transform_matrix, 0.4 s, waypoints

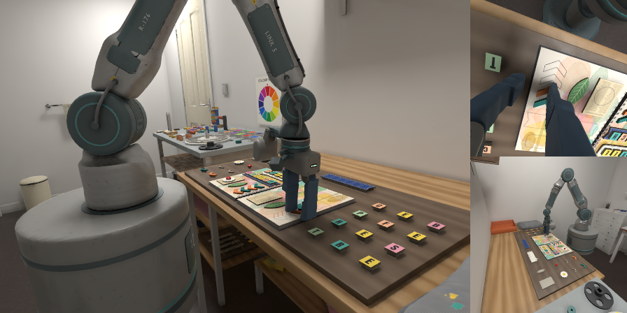R 419 -38 41, -3 9 -100, -30 95 9, 43. Camera 186 -606 319, 17 96 -23, 98 -19 -7
matrix: -0.953 -0.301 -0.025 0.419 -0.302 0.949 0.088 -0.038 -0.003 0.092 -0.996 0.041; gripper: 0.043

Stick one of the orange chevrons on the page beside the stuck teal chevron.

matrix: -0.953 -0.301 -0.026 0.420 -0.303 0.949 0.085 -0.037 -0.001 0.089 -0.996 0.043
